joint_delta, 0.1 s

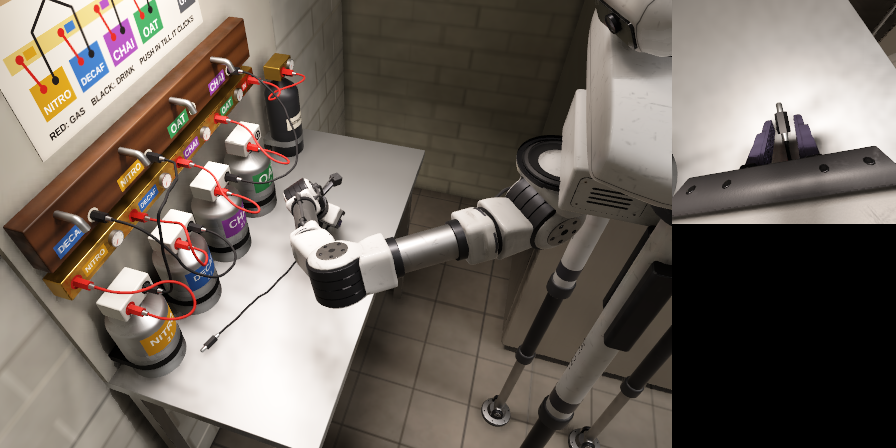R joints -39 86 112 99 -110 -47 55, 700 -196 18, -11 -53 -84, -98 21 -1, 28. Torso joints 646. Base. Camera 357 671 987, 25 -64 -73, -95 -32 -4

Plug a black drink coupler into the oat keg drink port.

R500499500499500500501472 B500500500
